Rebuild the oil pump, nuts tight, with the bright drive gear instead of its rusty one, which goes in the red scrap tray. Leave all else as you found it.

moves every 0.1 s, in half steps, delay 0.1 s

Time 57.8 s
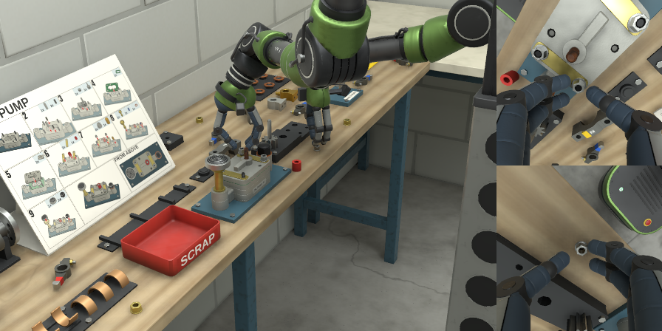C528 R536687639501600496530496405020t500481645i512518647m488518646e609598583 L489673601505600500400505493019t500518645i512482646m488482646e531594524

hold
hold
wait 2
Lt500495500i500505500m500505500
hold
Li500505500m500505500
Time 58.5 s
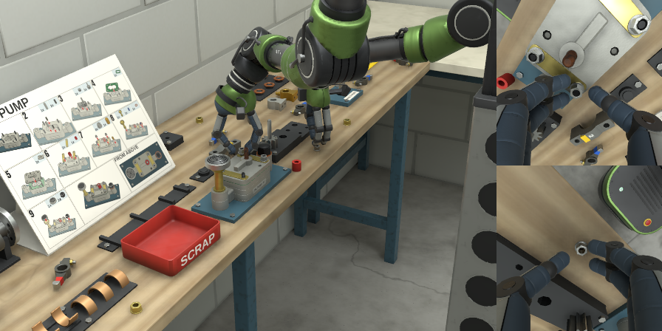C528 R536687639501600496530496405020t500481645i512518647m488518646e609598583 L489674601505600500400505493016t500517645i512484647m488484647e531594524

Lt500495500i500505500m500505500
Lt500495500i500505500m500505500
Li500505500m500505500
Lt500495500i500505500m500501500
Lt500501500i500506500
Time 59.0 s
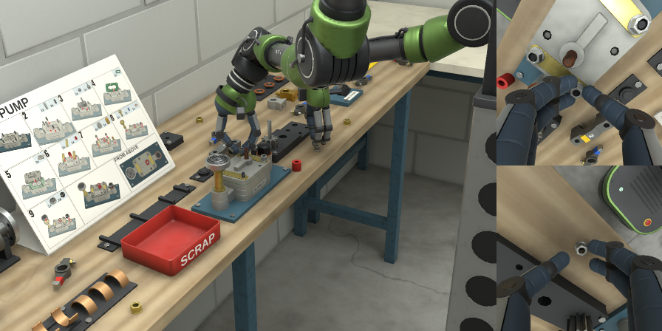C528 R536687639501600496530496405020t500481645i512518647m488518646e609598583 L489674601505600500400505493004t500511646i512491647m488489647e531594524

Lt500497499i500502499m500503499
Lt500494497i500503497m500507497
Lt500493497
Lt500493497i500504498
L500498498500488500500m500506498
L500498498500466500500
L502498498500444502500
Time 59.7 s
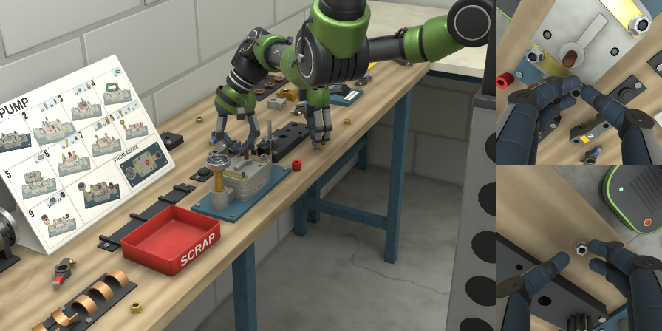C528 R536687639501600496530496405020t500481645i512518647m488518646e609598583 L489674601505600500401505490002t500510645i512492646m488490647e531594524

L502496496500432502500
L502494498500436502500
L500492498500450500500m500507498
L500488498500468500500
L500480498t500493497i500504498m500507497
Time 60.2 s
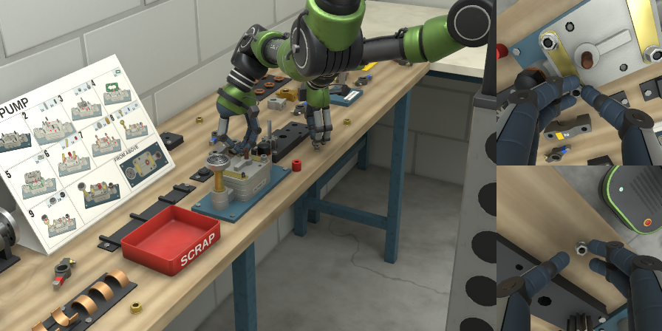C528 R535687639501600496530496405020t500481645i512518647m488518646e610598583 L489674601504600502412504452002t500510645i512492646m488490647e529591530

L500472498t500492497i500505498m500508497
L500466498t500492497i500506498
L502474496t500498499i500503499m500502499
L500482498t500498499i500503499m500502499
Lt500497499i500503499m500503499
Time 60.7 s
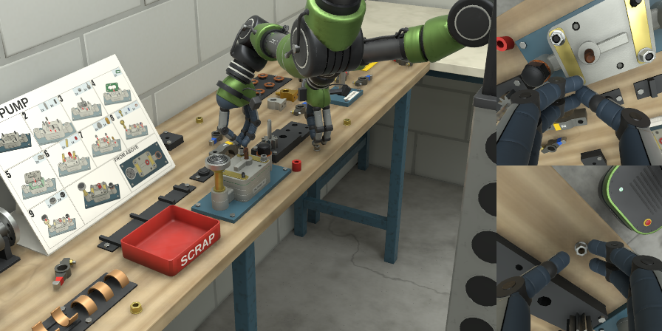C528 R536687639501600496530496405020t500481645i512518647m488518646e610598583 L489669601504600502414504450000t500505643i512495645m488495645e529592529

Lt500496499i500504499
hold
Lm500504499
Lt500498499i500502499m500502499
L506500501502510496500t500501500i500500499m500500499
L511498507505526489500t500510502i500491501m500491501
L519498514506542481500t500520502i500481501m500481501
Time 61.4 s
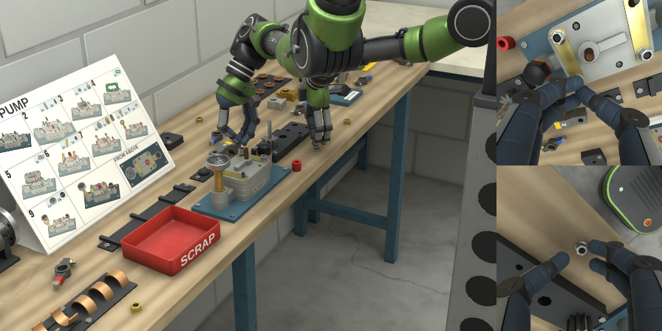C528 R536687639501600496530496405020t500481645i512518647m488518646e610598583 L489668601504600502413505450000t500505644i512496646m488496645e529592529

L524498519509554475500t500522501i500479501m500479501
L526498521509558475500t500516501
L524498521509556475500t500508500i500491500m500491500
L518496516506546481500
hold
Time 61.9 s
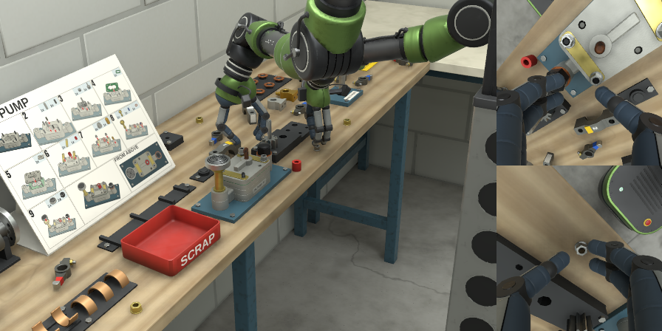C528 R536687639501600496530496405020t500481645i512518647m488518646e609598583 L494668605522598502404522484037t500528646i512474646m488474646e529592528

L506498503503514494500
hold
hold
L502498498
hold
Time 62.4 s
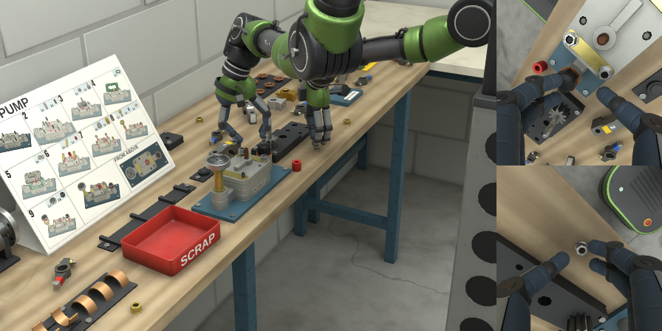C528 R536687639501600496530496405020t500481645i512518647m488518646e610598583 L495668606526597501404526493038t500528645i512473647m488473646e529592527

hold
hold
L502498498
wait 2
L502510498
L500520496
L493522487
L488516477
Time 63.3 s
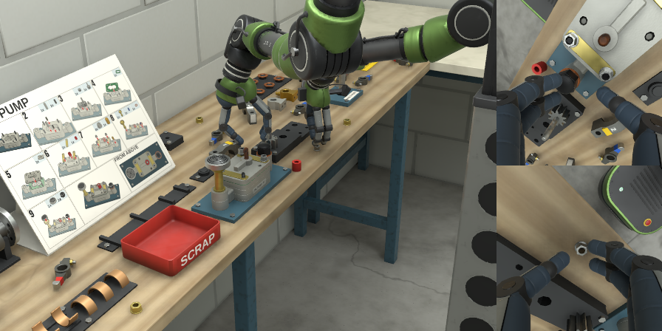C528 R536687639501600496530496405020t500481645i512518647m488518646e610598583 L495670606526597501404526493038t500528645i512473647m488473646e529592528

L494508463
L507502456
L523500456
L535502460t500498500
L539504478t500496500
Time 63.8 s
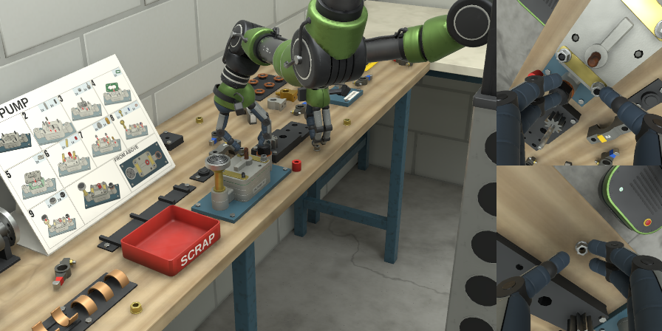C528 R535687639501600496530496405020t500481645i512518647m488518646e610598583 L496671599525597502403525493042t500532646i512473647m488473646e531595521

L532502503500500498500t500495500
L513500526
L496500538t500499500
L480500538t500501500
L468498531
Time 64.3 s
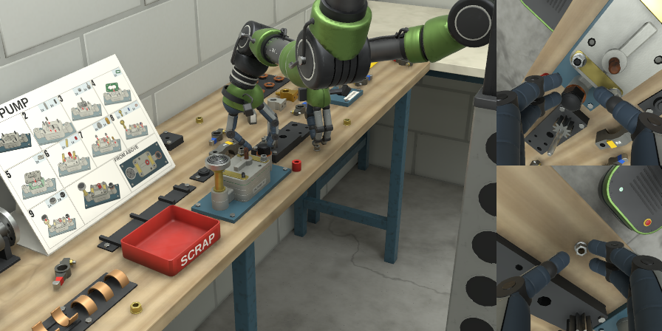C528 R536687639501600496530496405020t500481645i512518647m488518646e609598584 L499671603526597502404526493033t500523645i512473647m488473646e530594524

L467500510t500506501
L473500489t500507501
L489500469t500506501
L507498458
L523498456
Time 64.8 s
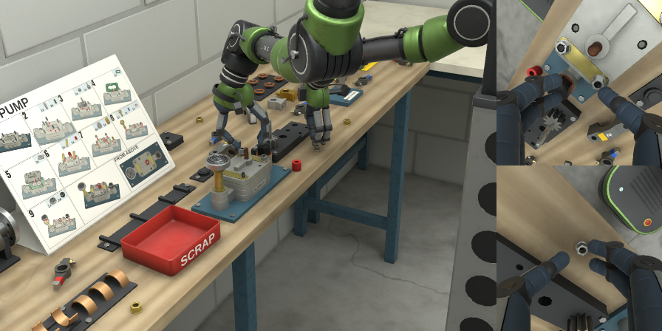C528 R535687639501600496530496405020t500481645i512518647m488518646e609598583 L494671603526597502404526493041t500531646i512473647m488473646e528593526

L532500465t500498499
L536500484t500496499
L529500507t500495499
L513498526
L496498538
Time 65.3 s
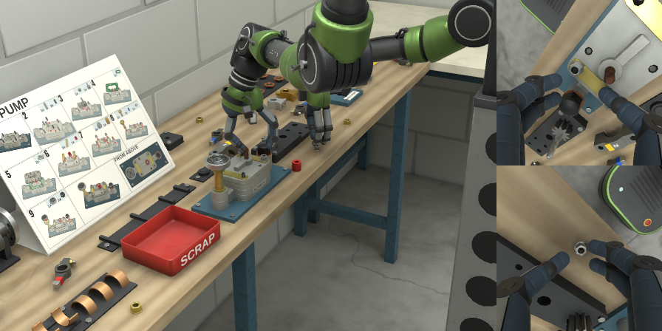C528 R536686638501600496530496405020t500481645i512518647m488518646e609598583 L499671600526597501404526493038t500528645i512473647m488473646e531595521

L480498540
L472500537
L475500523
Lt500506502
Lt500502501
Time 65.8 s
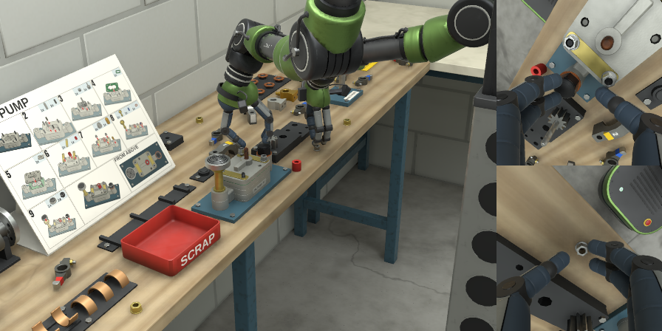C528 R535687639501600496530496405020t500481645i512518647m488518646e609598584 L496671606526597501404526493038t500528645i512473647m488473646e528592528

hold
Lt500499500
hold
L500498498t500495499i500504500m500504500
L496490496500498504500t500494499i500505500
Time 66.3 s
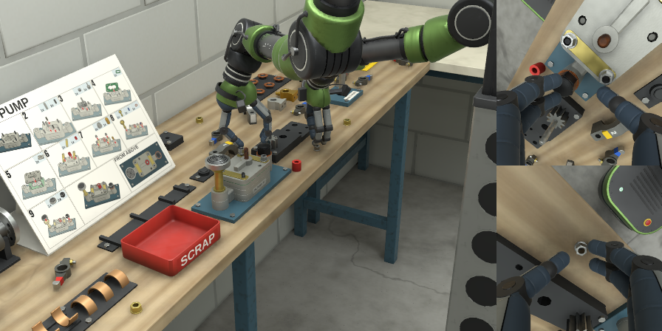C528 R536687639501600496530496405020t500481645i512518647m488518646e610598583 L496671606526597502404526493037t500528646i512473646m488473646e528592528

L493484493499494508500t500494500m500505500
L487486487498488514500t500496500i500505500m500504500
L484494482498484520500t500496500i500505500m500504500
L482502480498482522500t500499500i500501500m500501500
L480508478495480524500t500496499i500502499m500502499
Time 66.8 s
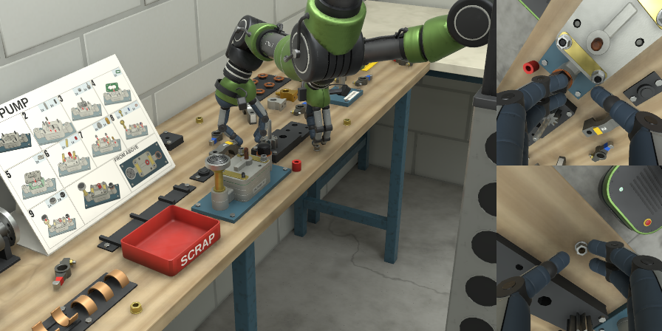C528 R536687639501600496530496405020t500481645i512518647m488518646e610598583 L493669605518598502403519487024t500521645i512480647m488479646e529593527

L482512480496482522500t500498500i500502500m500503500
L484516482496484520500m500502500
L489518487498490514500t500496498i500504499m500503499
L493520491t500500501i500501500m500501500
L497514494500498504500
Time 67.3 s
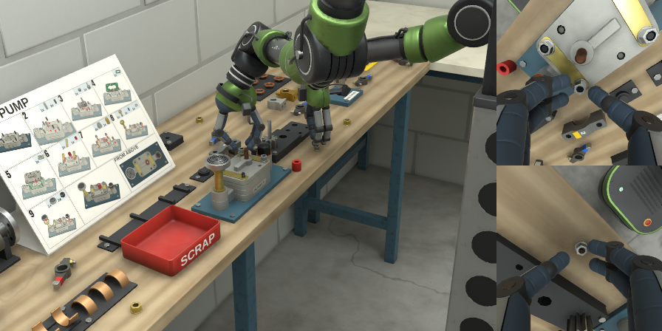C528 R536687639501600496530496405020t500481645i512518647m488518646e609598583 L490672601506600501403506477018t500518644i512483646m488482646e531593526

L500508498t500502501i500499501m500500501
hold
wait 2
Lt500496500i500504500m500504500
Li500505500m500505500
Lt500496500i500505500m500505500
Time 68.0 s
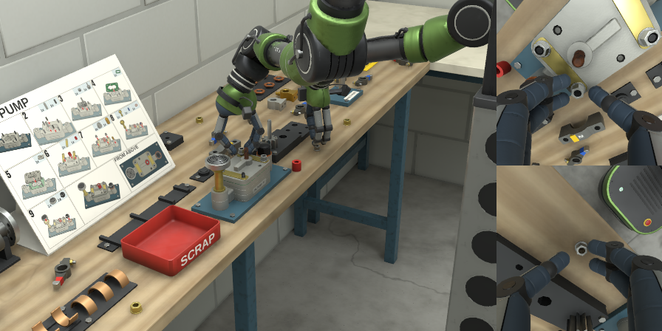C528 R536687639501600496530496405020t500481645i512518647m488518646e609598583 L489674601505600501403505476017t500518645i512484647m488483647e530593526

Lt500495500i500505500m500505500
Li500505500m500505500
Lt500495500i500505500m500505500
Lt500495500i500506500m500505500
Lt500501500i500506500m500501500
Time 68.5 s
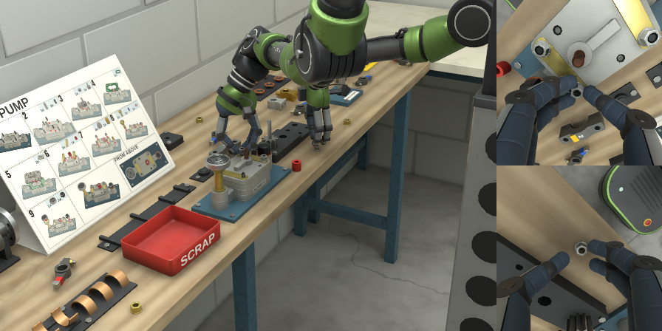C528 R536687639501600496530496405020t500481645i512518647m488518646e609598583 L489674601505600501403505476006t500512645i512490647m488489647e530593526

Lt500498499i500502499m500502499
Lt500495498i500503498m500504498
L500500498500496500500t500492497m500505498
L500498498500476500500t500493497i500503498
L500498496500454500500i500504498m500505498
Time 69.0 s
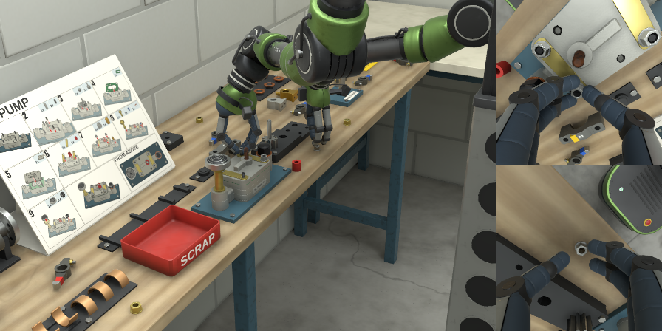C528 R536687639501600496530496405020t500481645i512518647m488518646e609598583 L489674601505600501403505475002t500511645i512492647m488491647e530593527

L502498496500436500500
L502496496500432500500
L502494496500444500500
L502490496500460500500
L502486496t500494498m500506498
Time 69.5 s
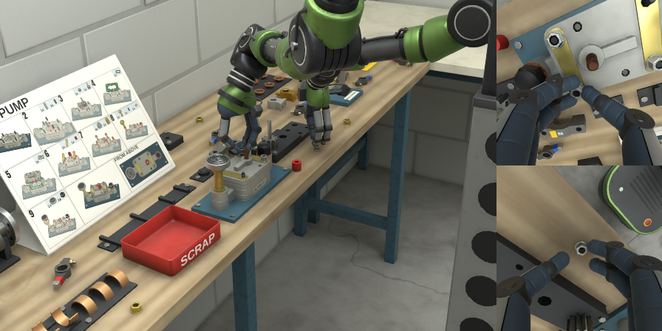C528 R536687639501600496530496405020t500481645i512518647m488518646e610598583 L489674601504600503419505441002t500510645i512492646m488491647e528590532

L500478498i500505498
L500472498
L500470498
hold
hold
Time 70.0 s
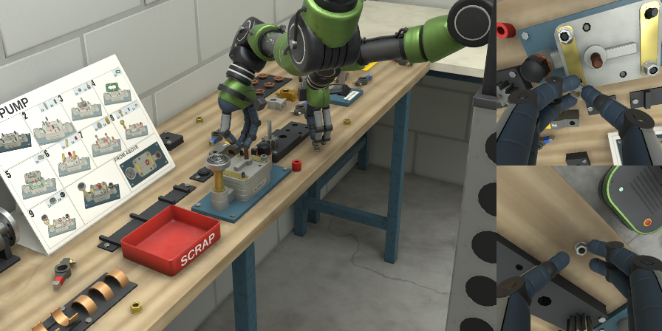C528 R536687639501600496530496405020t500481645i512518647m488518646e610598583 L490669601504600503423505436002t500510645i512492646m488491647e528591531

L500494498
hold
hold
hold
L511482487500498500500
L523466474
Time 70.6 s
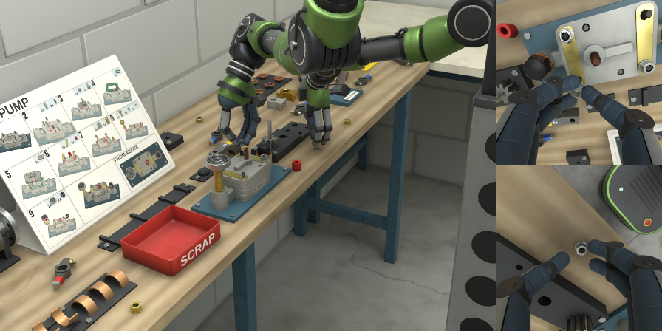C528 R536687639501600496530496405020t500481645i512518647m488518646e610598583 L489668601504600503423505436002t500510645i512492646m488491647e529591531

L545458453500494500500
L564464433500494500500
L577492420500492500500
L580524416500492500500t500492497i500506498
L568562427500492500500m500507497
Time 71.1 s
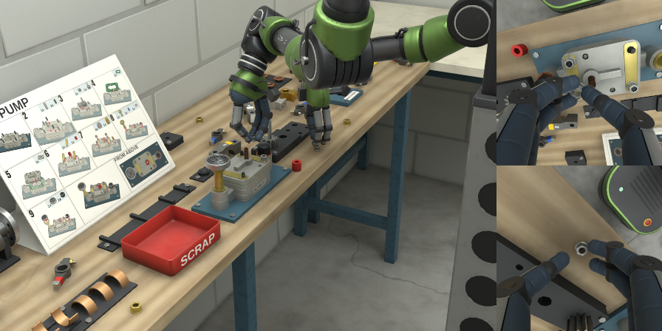C528 R536687639501600496530496405020t500481645i512518647m488518646e610598583 L499663591503600503426505433002t500510645i512492646m488491647e535596517

L555592442
L537608460
L523612474500498500500i500507497
L514598485
L509578493
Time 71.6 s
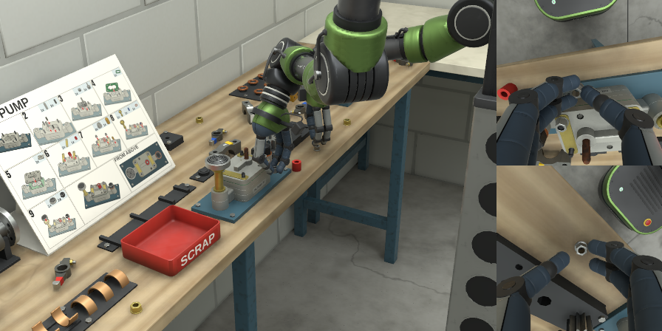C528 R536687639501600496530496405020t500481645i512518647m488518646e609598584 L508681581503600503428504431001t500510645i512492647m488491647e537597513

L504554496
L502538496
L502522496
hold
hold
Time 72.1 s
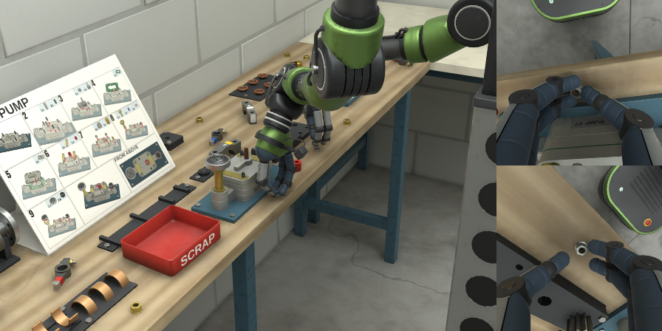C528 R536687639501600496530496405020t500481645i512518647m488518646e609598584 L509691581503600503428504431001t500510645i512492646m488491647e536596516

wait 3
Lt500494498i500505498m500505498
Lt500498499i500502499m500502499
Lt500501500i500499500m500499500
Lt500502500i500498500m500498500
Lt500504500i500497500m500497500
Lt500505500i500496500m500496500
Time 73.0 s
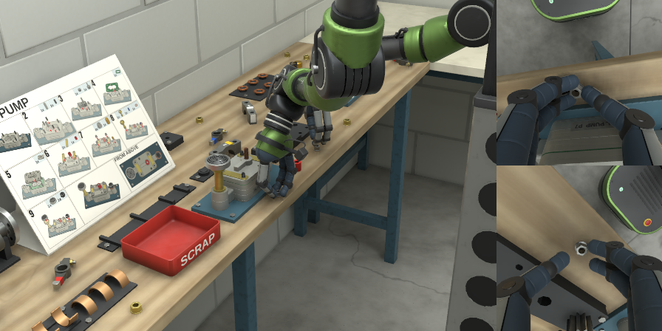C528 R536687639501600496530496405020t500481645i512518647m488518646e609598584 L509691581503600503428504431004t500511645i512490647m488489647e536596516

Lt500510501i500490500m500492500
Lt500510501
Lt500510501i500495500m500496500
Lt500508501
hold
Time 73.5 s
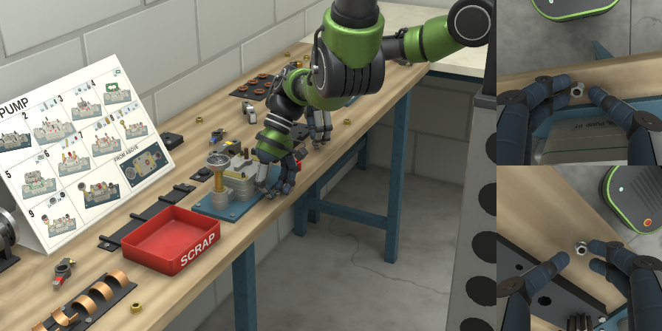C528 R536687639501600496530496405020t500481645i512518647m488518646e609598584 L509691581503600503428504431022t500520645i512482647m488482647e536596516

hold
L500498498t500503501
L500490498t500502501
L500480498
L500474498t500498500
R500496496 L498472496t500496500
